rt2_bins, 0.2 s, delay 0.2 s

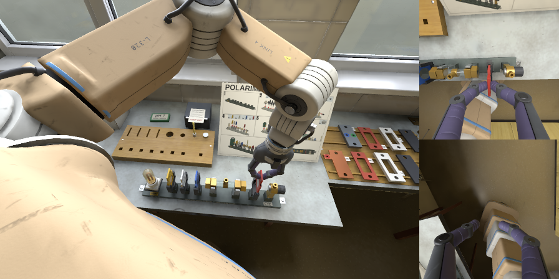R 277 -331 212, -1 0 -100, -95 -32 1, 35, tips 0 -26 146, 0 25 147. L 366 104 174, -2 3 -100, 59 -81 -3, 0, tips 0 8 145, 0 -8 146. Base. Head 41 50. Camera 75 48 651, 48 42 -77, 66 -75 0

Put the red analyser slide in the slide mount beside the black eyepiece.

0 128 128 128 128 128 128 185 128 128 128 128 128 128 128 128 119 128 128 128 255 128 128 128 128 128 128 128 128 128 128 128
